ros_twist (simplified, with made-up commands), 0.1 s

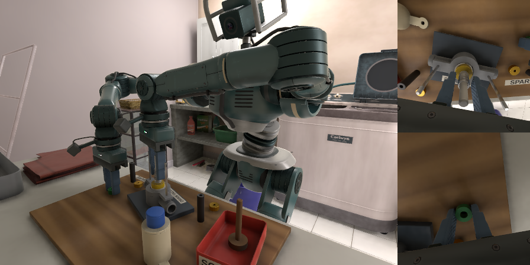R 478 -142 827, 0 1 -100, 5 -100 -1, 26. L 423 8 905, -1 0 -100, -22 -98 0, 28. Base. Camera 714 437 1125, -70 -68 -23, -70 72 0

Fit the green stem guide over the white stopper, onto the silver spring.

right_twist: {linear: {x: 0.000, y: 0.000, z: 0.000}, angular: {x: 0.00, y: 0.00, z: 0.00}}
right_gripper: {position: 0.000}
left_twist: {linear: {x: 0.000, y: 0.000, z: 0.050}, angular: {x: 0.00, y: 0.00, z: 0.00}}
left_gripper: {position: 0.028}
cmd_vel: {linear: {x: 0.000, y: 0.000}, angular: {z: 0.00}}
